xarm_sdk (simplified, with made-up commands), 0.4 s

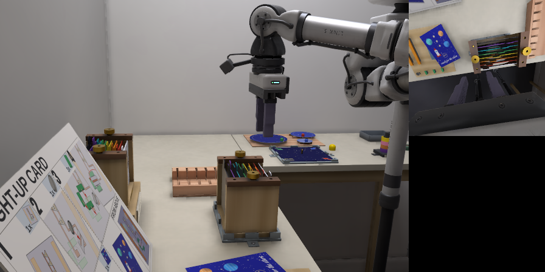R 493 242 262, 0 -1 -100, 35 -94 1, 43. Base. Camera 456 1110 454, 19 -95 -24, -98 -19 1
arm.set_servo_cartesian([493.1, 241.8, 261.6, 179.4, 0.2, 20.3])
arm.set_gripper_position(328)
base.move(0.0, 0.0, 0.0)

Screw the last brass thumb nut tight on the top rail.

arm.set_servo_cartesian([473.9, 235.8, 290.5, 179.2, 0.3, 20.3])
base.move(-0.1, 0.0, 0.0)
